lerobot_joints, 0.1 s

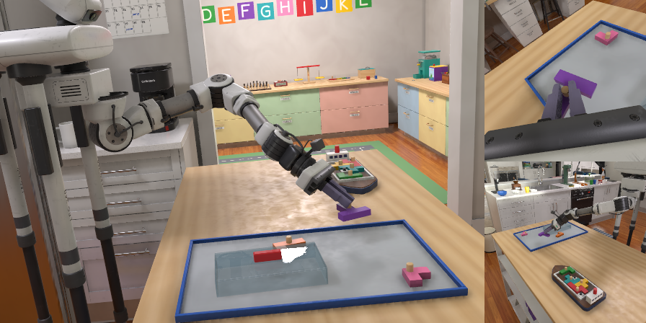R joints -32 103 108 106 139 37 -76, 859 -248 102, 69 -44 -58, -54 -84 0, 12. Torso joints 622. Base. Camera 639 -1359 525, -2 97 -26, 100 0 -9
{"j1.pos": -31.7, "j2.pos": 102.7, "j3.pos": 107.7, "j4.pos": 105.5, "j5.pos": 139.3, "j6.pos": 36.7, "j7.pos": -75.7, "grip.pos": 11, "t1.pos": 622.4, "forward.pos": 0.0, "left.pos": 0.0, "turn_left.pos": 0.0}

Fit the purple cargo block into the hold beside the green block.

{"j1.pos": -35.8, "j2.pos": 103.0, "j3.pos": 106.6, "j4.pos": 106.9, "j5.pos": 140.2, "j6.pos": 42.9, "j7.pos": -80.3, "grip.pos": 0, "t1.pos": 621.6, "forward.pos": -0.1, "left.pos": -0.1, "turn_left.pos": 0.0}
